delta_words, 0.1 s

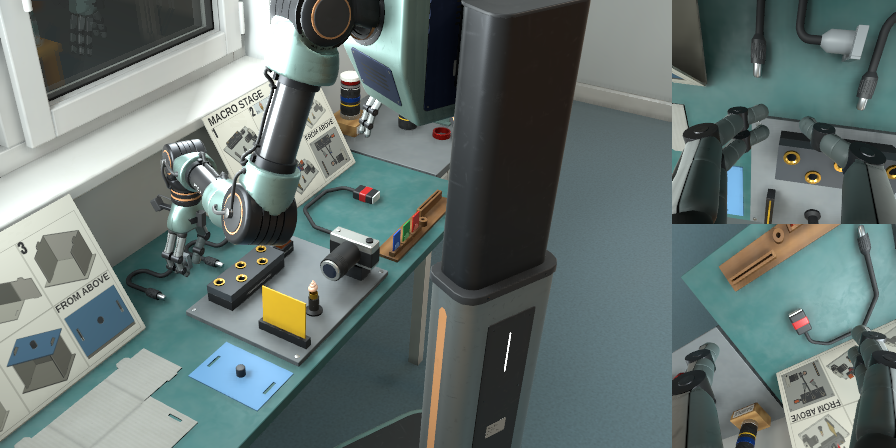R 129 805 1667, 0 100 0, -86 0 -52, 126, tips 0 -75 146, 12 74 147, -12 74 147. L -301 937 1286, -7 100 -5, 49 7 87, 30, tips 0 24 145, 12 -23 146, -12 -22 146. Base. Camera 1744, 0 55 84, 100 0 0

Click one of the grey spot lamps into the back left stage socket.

R right 0 tipaway 0 L left 44 down 15 away 30 tipaway 2 ccw 2 open 1t500500500i500500500m500499500 B500500500
